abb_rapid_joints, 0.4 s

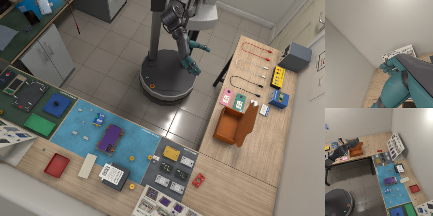R joints 19 114 67 54 -64 34, 694 -17 596, 33 90 -29, 92 -38 -12, 93, tips 15 -10 122, 21 103 119, 4 105 123, -13 105 119, -28 101 98. Torso joints 710. Base. Camera 1215 -257 1272, -40 10 -91, -1 99 11
MoveAbsJ [18.6,114.0,66.8,53.8,-63.8,34.5], vmax, fine, tool0;
g_MoveTo 93.1;
Set_thumb [14.8,-9.7,122.0];
Set_index [21.3,103.4,119.1];
Set_middle [3.9,105.1,122.9];
Set_ring [-12.6,105.4,119.5];
Set_little [-28.3,101.5,98.4];
Set_torso [710.1];
Set_base [0.0,0.0,0.0];

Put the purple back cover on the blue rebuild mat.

MoveAbsJ [18.7,114.0,67.0,53.7,-63.8,34.5], vmax, fine, tool0;
Set_base [50.6,-112.1,0.1];
